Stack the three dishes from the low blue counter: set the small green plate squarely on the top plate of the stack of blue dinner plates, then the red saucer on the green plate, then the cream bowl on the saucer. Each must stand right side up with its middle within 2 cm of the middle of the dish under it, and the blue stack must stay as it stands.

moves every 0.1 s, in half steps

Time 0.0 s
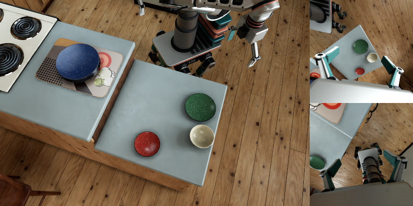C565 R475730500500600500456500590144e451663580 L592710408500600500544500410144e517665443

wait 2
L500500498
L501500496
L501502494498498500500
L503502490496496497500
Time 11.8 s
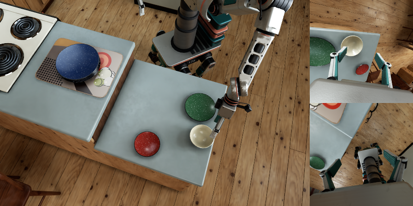C565 R475730500500600500456500590144e451663580 L573775344479590462464457418093e607654422

L511600578468514511460
L515590591466514511460
L521574602466514511464
L526562609466514511500e541546482
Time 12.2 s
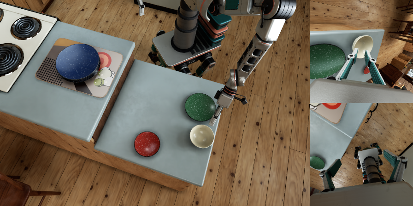C565 R475730500500600500456500590144e451663580 L576791360469579447461439431026e612659420

L532548614468516511500e551556483
L533538616468518511500e555566482
L537528617472520514500e561572487
L541522619473522516500e551578483
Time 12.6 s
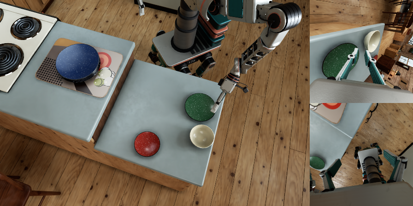C565 R475730500500600500456500590144e451663580 L582797379459567439460426446026e622670417

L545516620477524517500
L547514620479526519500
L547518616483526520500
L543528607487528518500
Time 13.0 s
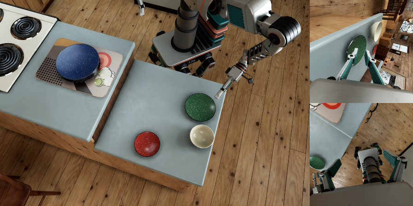C565 R475730500500600500456500590144e451663580 L590800400443554438462416462026e629685413

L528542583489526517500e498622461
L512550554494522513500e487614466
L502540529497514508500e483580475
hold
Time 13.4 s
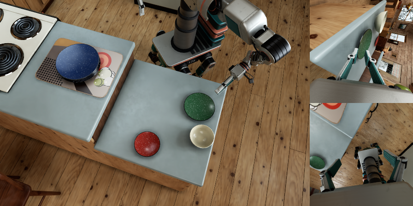C565 R475730499500600500456500590144e451663580 L594808412430545445465411472026e628705408

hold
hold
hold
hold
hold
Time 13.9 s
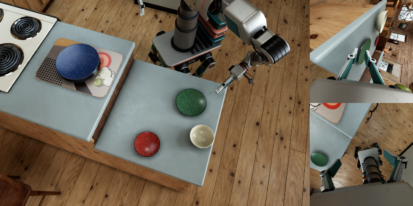C565 R475730500500600500456500590144e451663580 L594808412430545445465411472026e627706407

L476500515
L449500529
L430502538
L432502536
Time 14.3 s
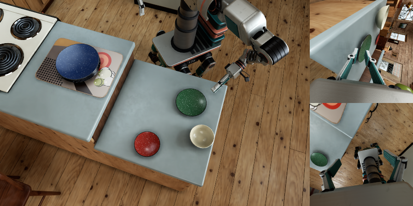C565 R475730500500600500456500590144e451663580 L587808416430545445464411472026e627707407

L454500525
hold
L495500503
hold
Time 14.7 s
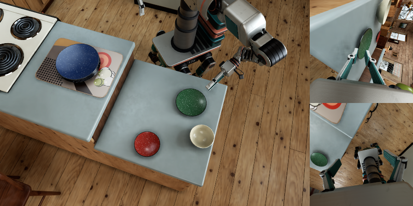C565 R475730500500600500456500590144e451663580 L581808419430546445464411472026e626710406

hold
hold
L491512493
L482526487
L473534480
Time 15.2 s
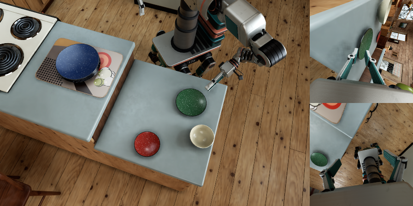C565 R475730500500600500456500590144e451663580 L580809419430545445464411472026e626711406

L469532475
L468522473
L469514475
L473506480
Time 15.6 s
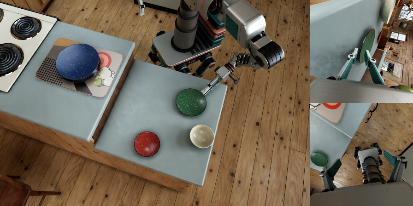C565 R475730500500600500456500590144e451663580 L575814414430545445465411472025e625714406

L476504482
L480502485
L486502488
hold
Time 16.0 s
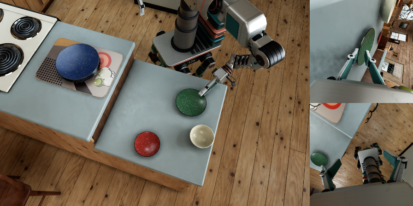C565 R475730500500600500456500590144e451663580 L571815411430546445464411472025e625712406

hold
hold
L498502498500500500474
hold
hold
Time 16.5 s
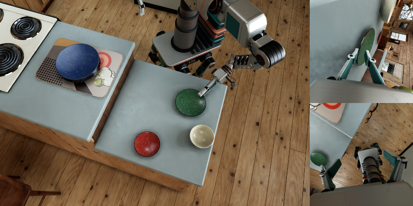C565 R475730500500600500456500590144e451663580 L570815411430546445464411472021e625712406

hold
hold
hold
L502498502
L502490500498500502500
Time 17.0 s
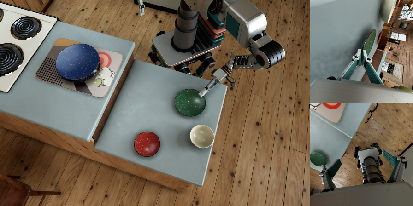C565 R475730500500600500456500590144e451663580 L570815411430546445464411471003e625712406

L502480500
L500468500495500505500
L500460500493500507500
L498450500490500515500
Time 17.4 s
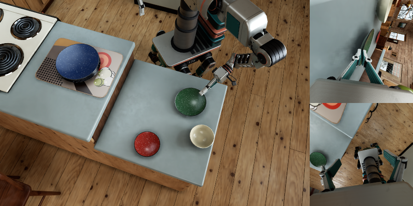C565 R475730500500600500456500590144e451663580 L570811411430543444466410473003e626709406

L500446500487500516500
L498460500490500515500
L498478500
hold
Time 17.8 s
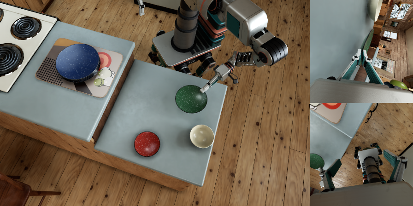C565 R475730500500600500456500590144e451663580 L570804411427535442473406478003e626708406

L500498500498500502500
hold
hold
L473494490500502502500
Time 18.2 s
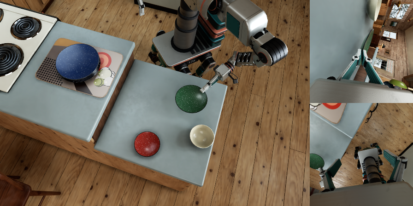C565 R475730500500600500456500590144e451663580 L570803411427534441473406478003e626709406

L444488480
L414480469499504504500
L400474465501506504500
L388468463501508504500
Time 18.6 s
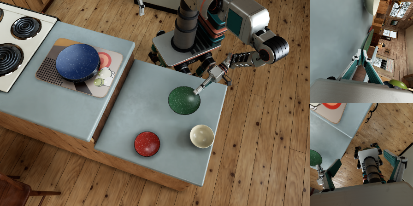C565 R475730500500600500456500590144e451663580 L560802407426534443474406478003e627705407

L382464462501508504500
L378460464499508504500
L376456465501510504500
L375450471501510506500
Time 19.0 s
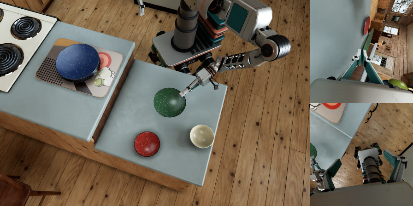C565 R475730500500600500456500590144e451663580 L539796400422534447474406479003e627703407

L376444476501510506500
L379438484499510504500
L380434490499510504500
L383428499499510504500
